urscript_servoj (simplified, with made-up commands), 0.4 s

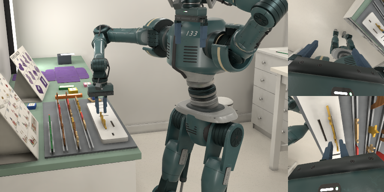R joints 92 73 -115 128 -103 72 -10, 330 -292 85, 0 0 -100, 92 -40 -1, 22. L joints 135 49 -82 126 -40 104 -95, 237 166 431, 0 0 -100, 0 -100 0, 110. Torso joints 480. Base. Camera 1205 1122 620, -60 -75 -27, -78 62 -1
right: servoj([1.6098, 1.2719, -2.0022, 2.2264, -1.8040, 1.2530, -0.1723])
right: rq_move(205)
left: servoj([2.3616, 0.8618, -1.4282, 2.1954, -0.6929, 1.8144, -1.6511])
left: rq_move(0)
set_torso([0.480])
set_base([0.000, 0.000, 0.0000])

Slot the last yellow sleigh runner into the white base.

right: servoj([1.6675, 1.5503, -1.9330, 2.1839, -1.7182, 1.3555, -0.5118])
left: servoj([2.3614, 0.8628, -1.4280, 2.1957, -0.6929, 1.8146, -1.6515])
set_base([0.000, 0.000, -0.0001])
